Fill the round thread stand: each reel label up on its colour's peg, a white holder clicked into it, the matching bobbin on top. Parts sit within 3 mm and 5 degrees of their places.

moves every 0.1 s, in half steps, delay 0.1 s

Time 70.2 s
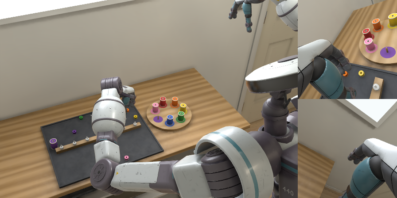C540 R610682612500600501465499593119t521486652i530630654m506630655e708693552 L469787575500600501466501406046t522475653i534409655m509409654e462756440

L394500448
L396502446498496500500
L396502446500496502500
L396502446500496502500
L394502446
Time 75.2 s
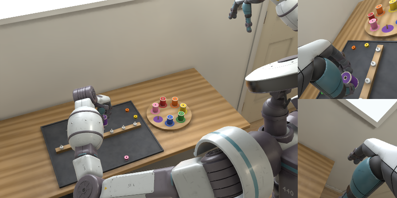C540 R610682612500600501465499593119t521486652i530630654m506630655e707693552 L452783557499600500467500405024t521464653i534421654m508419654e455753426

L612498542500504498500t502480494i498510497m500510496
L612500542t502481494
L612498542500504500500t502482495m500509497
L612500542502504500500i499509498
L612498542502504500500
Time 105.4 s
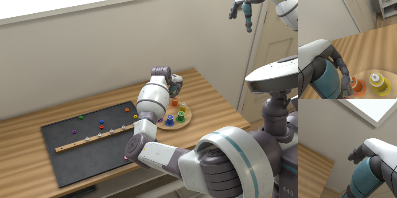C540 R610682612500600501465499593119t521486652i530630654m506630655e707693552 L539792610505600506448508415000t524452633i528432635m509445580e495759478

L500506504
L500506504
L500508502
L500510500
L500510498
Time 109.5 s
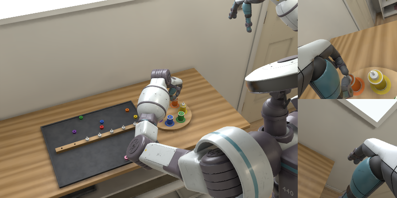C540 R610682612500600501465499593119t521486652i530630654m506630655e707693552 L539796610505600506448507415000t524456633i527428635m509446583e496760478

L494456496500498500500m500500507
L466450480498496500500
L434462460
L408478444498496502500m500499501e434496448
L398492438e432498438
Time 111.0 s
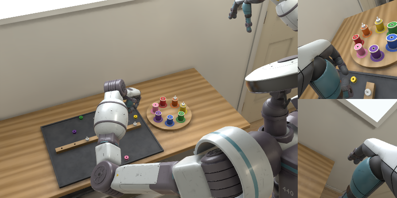C540 R610682612500600501465499593119t521486652i530630654m506630655e708693552 L477789573502600503455504411000t524456633i527428635m509445592e462757438

L398514438498498502500e464484442
L396512438498496502500e468482444
L396512438e472482448
L398512438498496500500
L398516438
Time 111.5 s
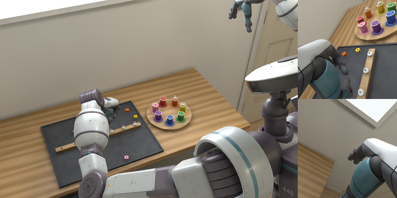C540 R610682612499600501465499593119t521486652i530630654m506630655e708693552 L451792558501600502456503410000t524456633i527428635m509445592e455753424

L398516440498496502500
L404516442498496502500
L414522448
L440528464498498502500
L464530480498496502500
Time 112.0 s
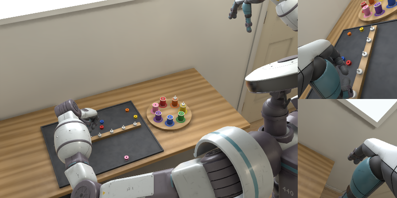C540 R610682612500600501465499593119t521486652i530630654m506630655e708693552 L426797543501600501459501409000t524456633i527428635m509445592e452751416

L486522492
L496508498
hold
hold
L504508500
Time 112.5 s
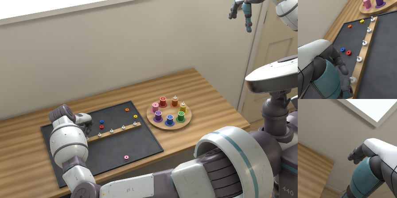C540 R610682612500600501465499594119t521486652i530630654m506630655e708693552 L424801542500600500461500408000t524456633i527428635m509445592e452752415

L506518500
L506524500
L502522502
L502520500
L500516500
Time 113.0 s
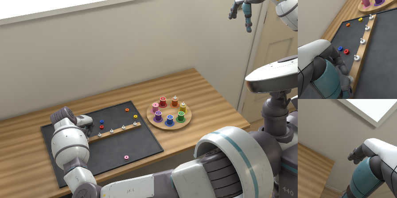C540 R610682612500600501465499593119t521486652i530630654m506630655e708693552 L425805542500600500461500408000t524456633i527428635m509445592e453754415

L500510500
hold
Li500499500
Lt500497500i500503500
Lt500495500i500505500
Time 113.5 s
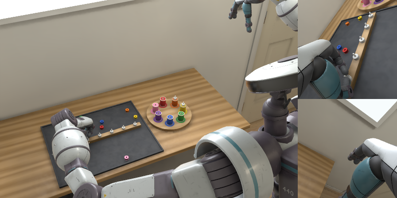C540 R610682612500600501465499593119t521486652i530630654m506630655e708693552 L425807542500600500461500408000t524456633i527427635m509445592e453754416

Lt500501500
Li501505500
Lt501499499i500500499
Lt501494498i500501499m500500498
Lt501491497i500503498m500501496
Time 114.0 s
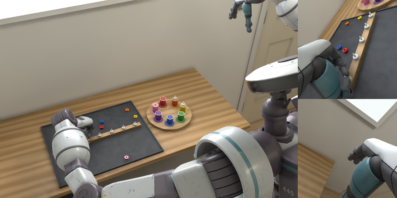C540 R610682612500600501465499593119t521486652i530630654m506630655e708693552 L425807542500600500461500408000t524455633i528432635m509445592e453754416

Li501505498
Lm500500496
Lm500500496
Lm500500496
Lm500500496
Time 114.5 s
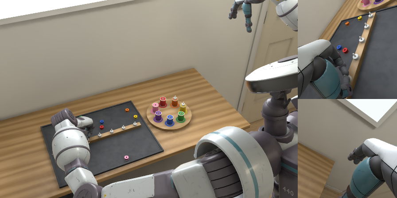C540 R610682612500600501465499593119t521486652i530630654m506630655e708693552 L425807542500600500461500408000t524452632i528432635m509446586e453754416

hold
L500490500m500500496
L500470500500502500500
L506442502500504500500
L518422506502504500500m500499498e482472496
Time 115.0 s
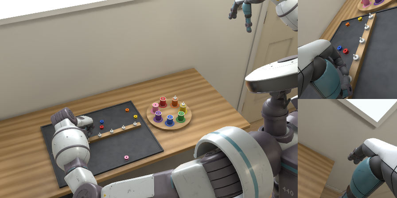C540 R610682613500600501465499593119t521486652i530630654m506630655e707693552 L425803542500600500460500408000t524452632i528432635m509446581e452752415

L542420514502504500500
L570436522
L594462530500504498500
L604480534
L606488536502504498500
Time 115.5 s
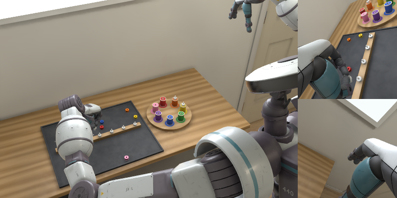C540 R610682612500600501465499593119t521486652i530630654m506630655e707693552 L438788546500600502457501410000t524452632i528432635m509445579e451750416

L608492536502504498500
L606492534502504498500
L608492534502504498500
L606492534
L608492536502504498500
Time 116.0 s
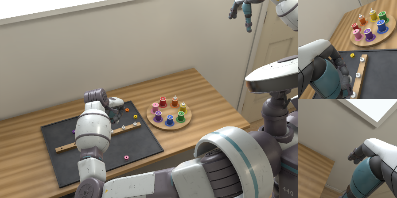C540 R610682612500600501465499593119t521486652i530630654m506630655e707693552 L468785555501600503454503411000t524452632i528432635m509445579e456756423

L606490536502504498500e520512540
L608492536502504498500
L608492534
L606492534502504498500
L606492536
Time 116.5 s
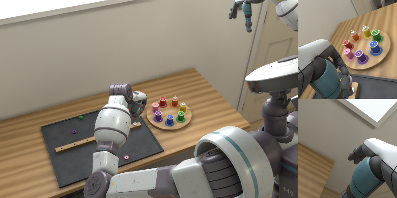C540 R610682612500600501465499593119t521486652i530630654m506630655e707693552 L496783564502600504452504412000t524452632i528432635m509445579e463760435

L608494536502504500500
L608496534502504500500
L606496534
L606500534502504498500
L608502536
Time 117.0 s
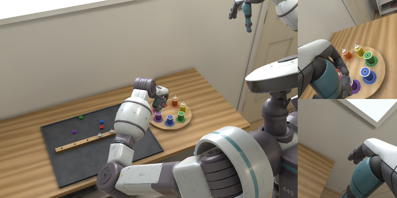C540 R610682612500600501465499594119t521486652i530630654m506630655e707693552 L523782573502600505449505414000t524452632i528432635m509445579e473764449

L600512534502504498500
L588528528
L562542518502502500500
L532544510502504500500
L508532504
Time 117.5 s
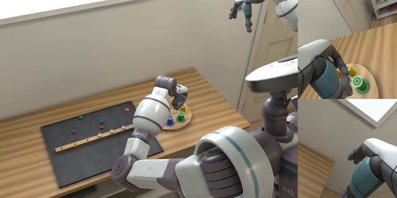C540 R610682613500600501465499594119t521486652i530630654m506630655e707693552 L544787580503600505447506415000t524452632i528432635m509445579e483768457

L500518500
hold
hold
hold
L500502498
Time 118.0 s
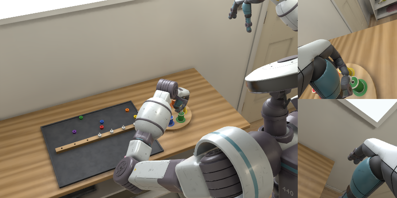C540 R610682612500600501465499593119t521486652i530630654m506630655e708693552 L545791580504600506446507416000t524452632i528432635m509445579e484769456

L500504496502500498500
L500506498
L500506500
L502506504
L502508504
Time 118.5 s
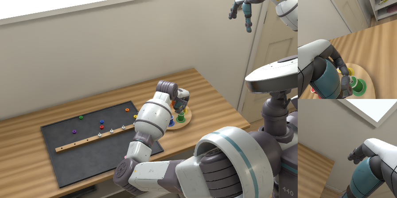C540 R610682612500600501465499593119t521486652i530630654m506630655e708693552 L545792580505600507446508416000t524452632i528432635m509445579e485770455

L500508504
L498506502
L500508500
L500510498
L500508498
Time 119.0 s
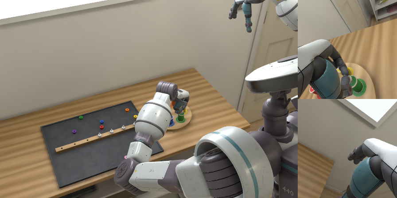C540 R610682612500600501465499593119t521486652i530630654m506630655e708693552 L545794580505600507446508416000t524452632i528432635m509445579e485771455

hold
hold
L500512500
L500518500
L500522498
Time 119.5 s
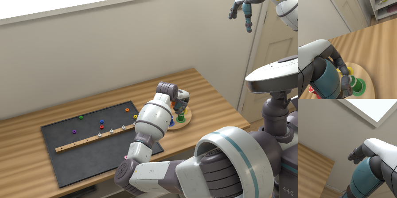C540 R610682612500600501465499593119t521486652i530630654m506630655e708693552 L546795580505600507446508416000t524452632i528432635m509445579e485771455

L498522500
L498526500
L500528500
L500526500
L500528500
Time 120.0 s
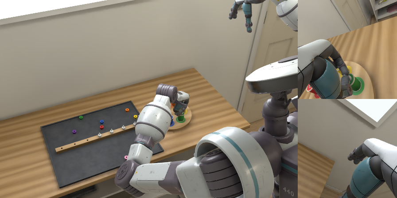C540 R610682612500600501465499593119t521486652i530630654m506630655e708693552 L545797580505600508446509416000t524452631i528432634m509445579e486772454

hold
L500526500
L500518500
L500508498
L500500500
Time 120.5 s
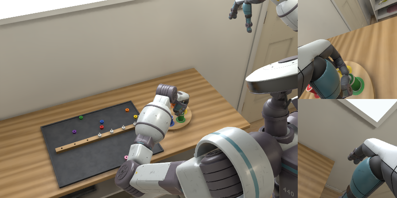C540 R610682612500600501465499594119t521486652i530630654m506630655e708693552 L545797580505600507446509416000t524452631i528432634m509445579e486772454

L500492500
L500492500
hold
L500498498
hold
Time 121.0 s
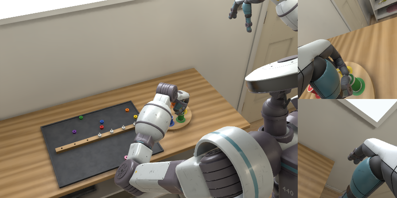C540 R610682612500600501465499593119t521486652i530630654m506630655e708693552 L545795580505600507446508416000t524452632i528432635m509445579e485771454

hold
L500506500
L500508500t501496498
L500508500t500499499i500502499
Lt500501500i500499500
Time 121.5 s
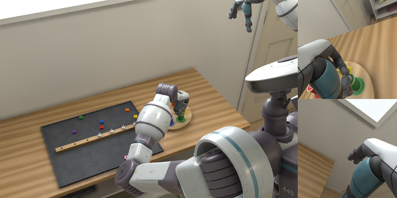C540 R610682612500600501465499593119t521486652i530630654m506630655e707693552 L545796580505600507446508416000t524452632i528432635m509445579e485772454

hold
Lt500501500i500499500
Li500499500
Lt500502500i499498500
Li500498500
L500496500
L500480500i500499500m500500501
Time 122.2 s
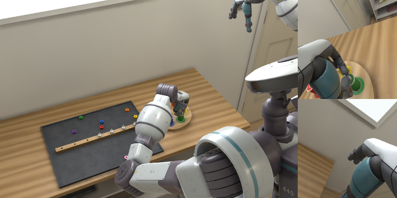C540 R610682612500600501465499593119t521486652i530630654m506630655e708693552 L545796580505600507446508416000t523455632i527429635m509445579e485772454

L494460498498498502500m500501505
L468454490i500499500m500501508
L438458482498498502500t501501501m500501509
L410474474498498500500m500500507
L398488470498498500500m500500505
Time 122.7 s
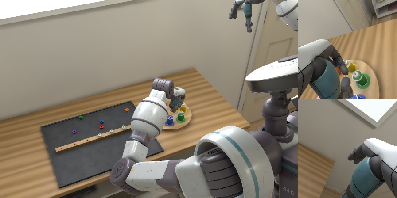C540 R610682613499600501465499593119t521486652i530630654m506630655e708693552 L535787577503600506447507415000t524456633i527428635m509446589e479767452

L392500466m500500503e446480450
L392502468498498500500
L392502468m500500501
L394506468496498500500
L394510466496498502500
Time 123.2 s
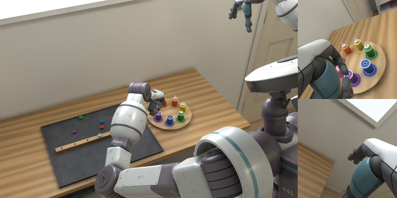C540 R610682612500600501465499593119t521486652i530630654m506630655e707693552 L507787569503600505448505414000t524457633i527428635m509446592e466763439

L394512468
L392514468498498502500
L392514468
L394514468498498502500
L394514468
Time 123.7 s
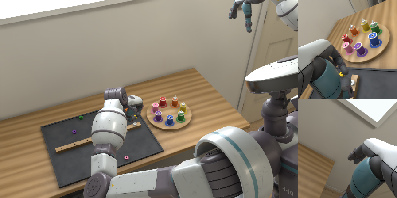C540 R610682612500600501465499593119t521486652i530630654m506630655e707693552 L479791561502600503450504414000t524457633i527428635m509446592e459758428

L394514468498498502500
L394516468498498500500
L394516468498498502500
L396516468498498502500
L402518470498496502500
